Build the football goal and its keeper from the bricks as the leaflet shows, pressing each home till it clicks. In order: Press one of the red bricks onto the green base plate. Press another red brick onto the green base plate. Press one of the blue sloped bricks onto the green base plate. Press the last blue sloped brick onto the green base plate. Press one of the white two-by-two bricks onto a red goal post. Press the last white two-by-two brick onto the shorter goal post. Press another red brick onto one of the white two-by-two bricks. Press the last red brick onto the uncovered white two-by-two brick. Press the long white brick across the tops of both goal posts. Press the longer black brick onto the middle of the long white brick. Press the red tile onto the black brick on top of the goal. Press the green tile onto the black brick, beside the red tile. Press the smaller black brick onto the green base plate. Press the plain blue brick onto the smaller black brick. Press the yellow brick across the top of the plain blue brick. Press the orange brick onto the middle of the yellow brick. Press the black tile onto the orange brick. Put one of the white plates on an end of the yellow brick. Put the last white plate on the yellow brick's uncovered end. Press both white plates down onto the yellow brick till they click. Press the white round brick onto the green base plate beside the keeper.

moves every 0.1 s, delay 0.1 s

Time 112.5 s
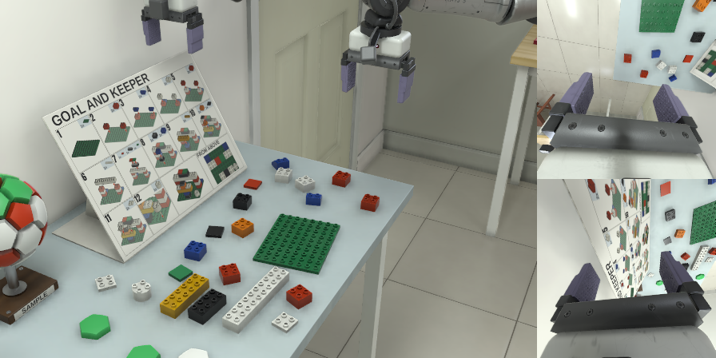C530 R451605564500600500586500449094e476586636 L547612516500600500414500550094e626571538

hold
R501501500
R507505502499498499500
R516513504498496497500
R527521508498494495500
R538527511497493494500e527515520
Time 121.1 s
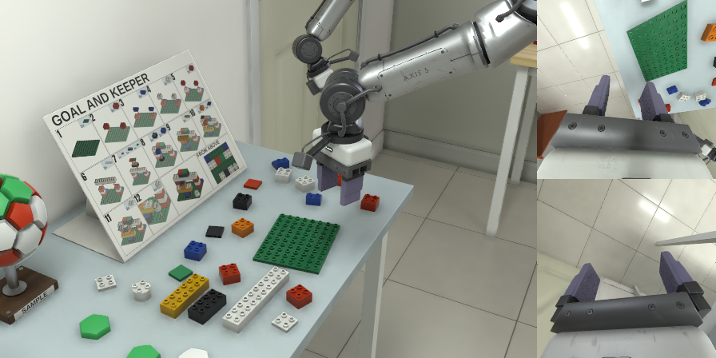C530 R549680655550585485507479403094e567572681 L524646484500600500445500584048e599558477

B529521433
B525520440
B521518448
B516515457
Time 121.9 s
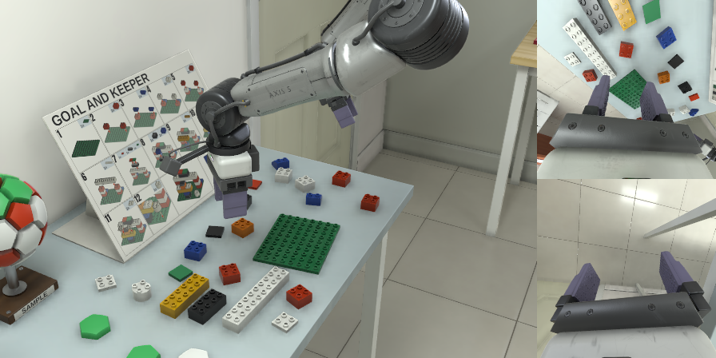C530 R553680634543585471479479405094e578572651 L482646477500600500471500596048e546558447

hold
hold
hold
hold
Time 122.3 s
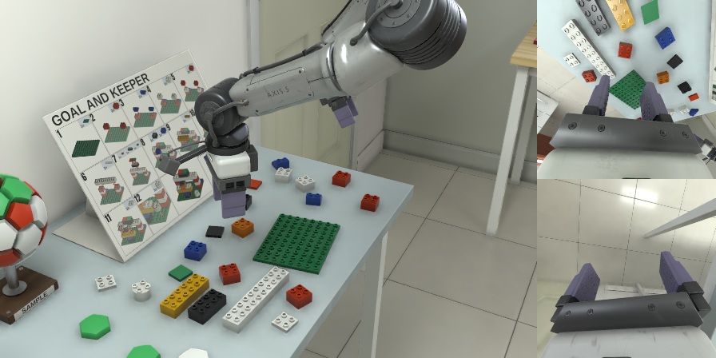C530 R553680634543585471479479405094e578572651 L482646477500600500471500596048e545558447

hold
R500501500 L500501500
R500505500e500505500 L500505500e500505500
R500512500e500513500 L500512500e500513500
R500520500e500520500 L500520500e500520500
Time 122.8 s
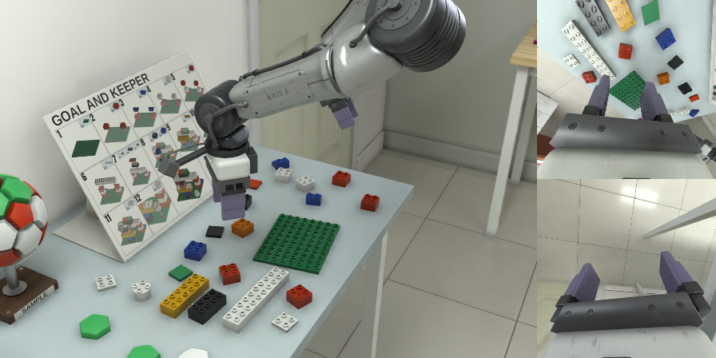C530 R553682634543585471479479405094e578573651 L482647477500600500471500596048e545559447

R500526500e498524500 L500526500e500524501
R500526500e497525500 L500526500e499525502
R500523500e499523500 L500524500e500523501
R500522500e500522500 L500522500e500522500
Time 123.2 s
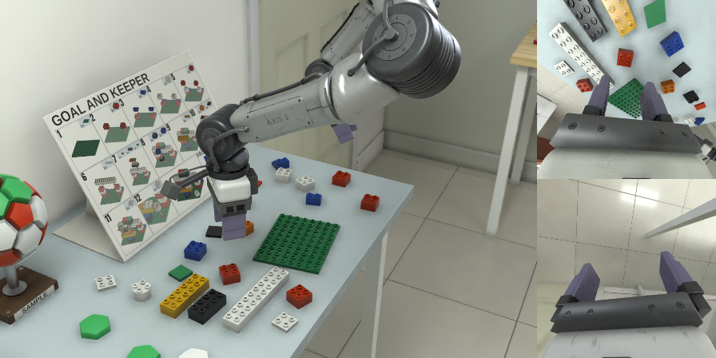C530 R553692634543585471479479405094e577583651 L482658477500600500471500596048e545568447

R500522500e500522500 L500522500e500522500
R500520500e501521500 L500520500e500521499
R500515500e504517500 L500515500e501517497
Re504509500 Le501509497
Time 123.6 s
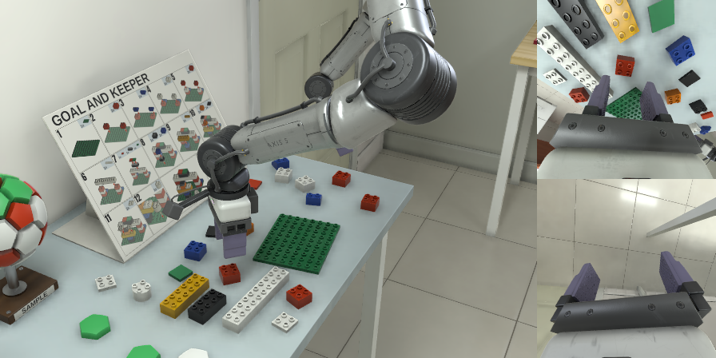C530 R553701634543585471479479405094e577592651 L482667477500600500471500596048e545578447

hold
R500500500
hold
hold
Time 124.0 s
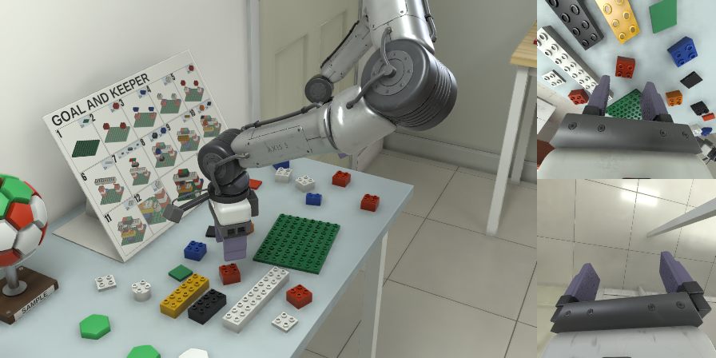C530 R553702634543585471479479405094e578594651 L482668477500600500471500596048e545580447

L500504500
L499508499
L498515498
L498520497
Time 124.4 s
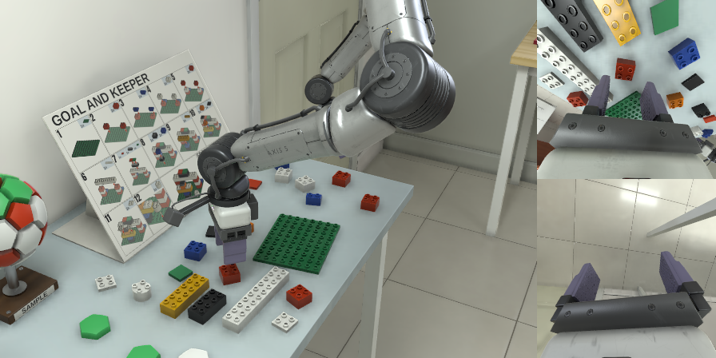C530 R553702634543585471479479405094e578594651 L481670477500600500471500596048e545581447

L499523498500499500500
L499522499
L499517499
L500511499
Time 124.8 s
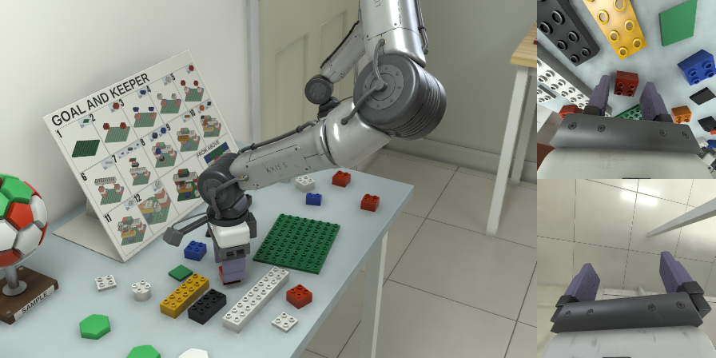C530 R553702634543585471479479405094e578594651 L481679476500600500470500595048e544586451

L500505499
hold
hold
L500500500500500499460
L500501499500500499460
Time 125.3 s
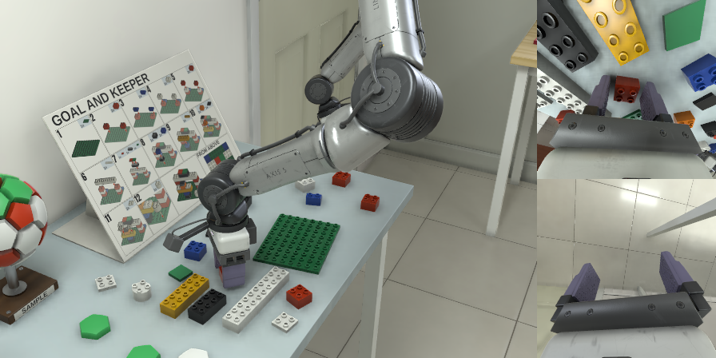C530 R553702634543585471479479405094e578594651 L481681476500600500470500595048e543588453

L500501500500500500460
L500500500500500500460
L500500500500500500464
hold
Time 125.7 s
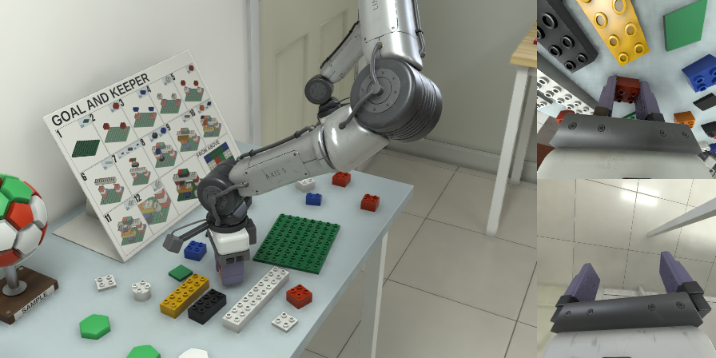C530 R553702634543585471479479405094e578594651 L481682476500600500470500595031e543588453

hold
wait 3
L501496500500501500500
L501492501500502500500
L504489502500505500500
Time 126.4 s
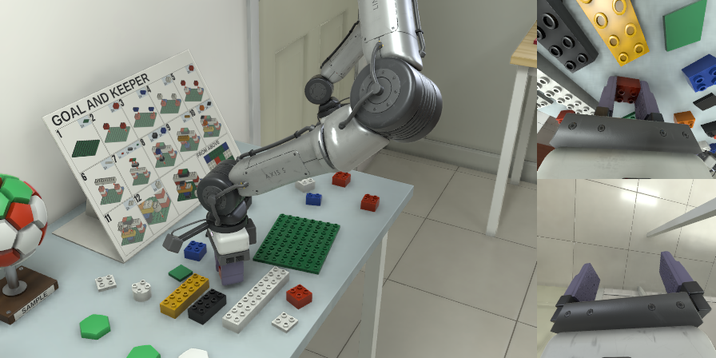C530 R553702634543585471479479405094e578594651 L481681476500600500470500596030e543587452

L508488504500508500500
L513489507500511500500
L517492510500514500500
L520494512500516500500
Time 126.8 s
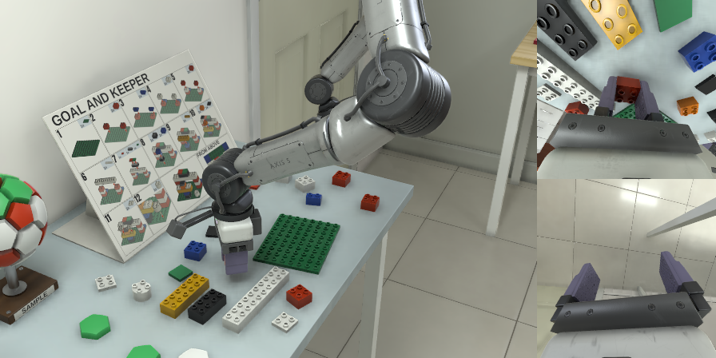C530 R553702634543585471479479405094e578594651 L484676477500600500481500598030e545583449

L522496512500517500500
L523497512500516500500
L522497512500516500500
L522498513500516500500
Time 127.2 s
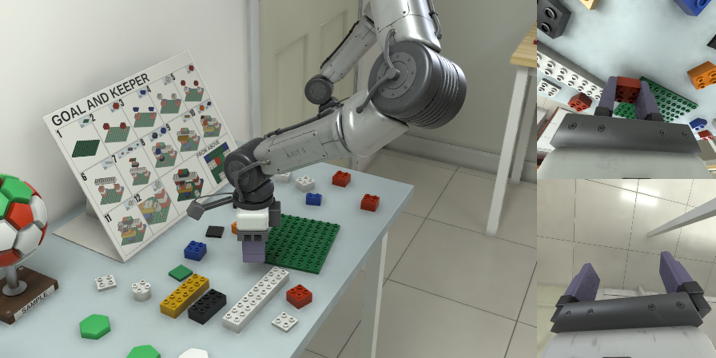C530 R553702634543585471479479405094e578594651 L493674482500600500505500600030e548580447

L520500512500516500500
L517503510500514500500
L512506506500511500500
L507507503500507499500
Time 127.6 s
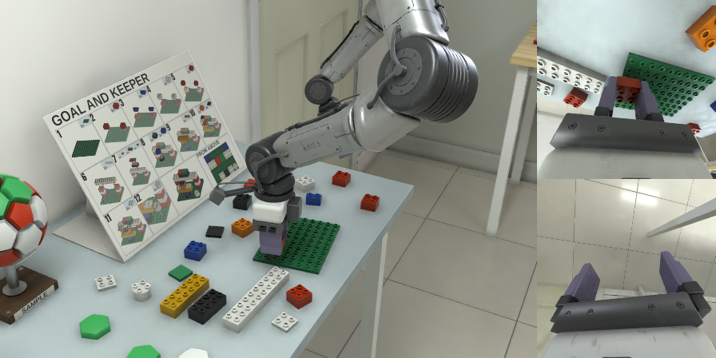C530 R553702634543585471479479405094e578594651 L501674487500600500528500596030e551578446

L503506502500503500500
L501504501500501500500
hold
hold
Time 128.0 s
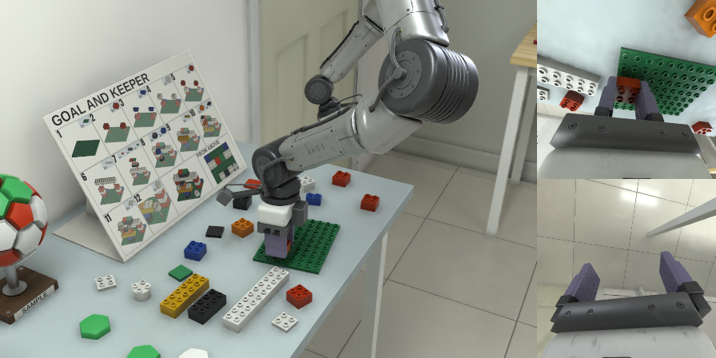C530 R553702634543585471479479405094e578594651 L504677488500600500534500594030e551579447

hold
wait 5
L500503500
L500506500
L500506500
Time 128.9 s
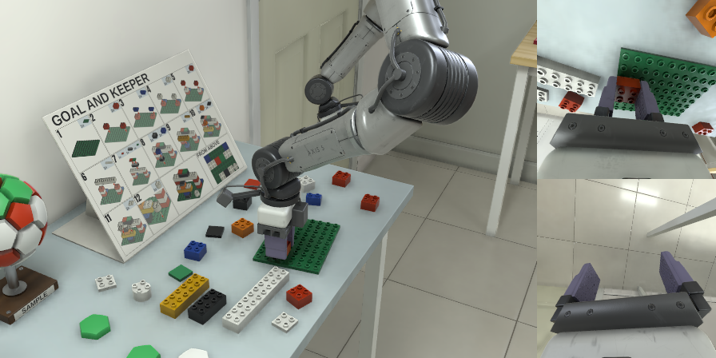C530 R553702634543585471479479405094e578594651 L503677488500600500534500594030e551579447

L500505499
L500506499
L500507500
L500508500
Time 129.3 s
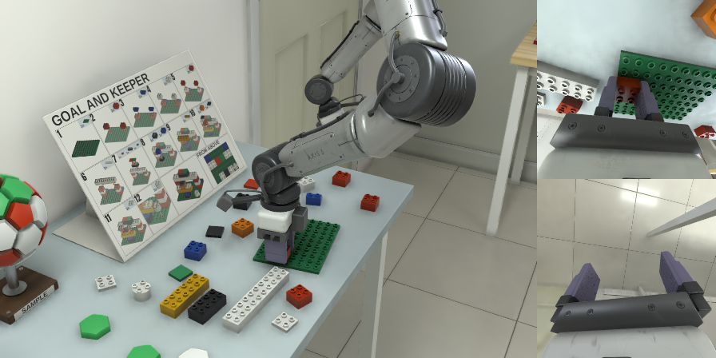C530 R553702634543585471479479405094e578594651 L503679488500600500534500594030e551580448

L500510500
hold
hold
L500509500500500500500
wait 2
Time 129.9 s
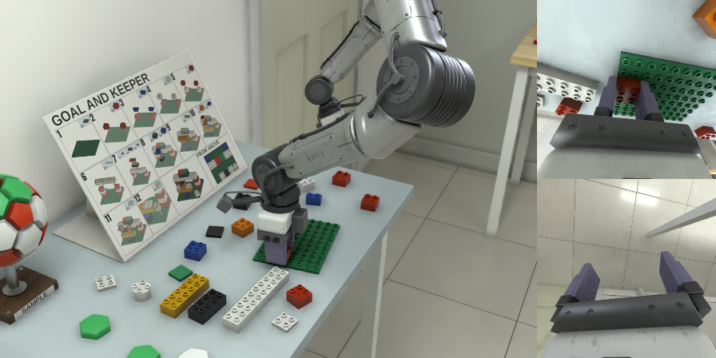C530 R553702634543585471479479405094e578594651 L503680488500600500534500594030e551581448

L500505500
L500501500500500500511
L500500500
hold
R500500500
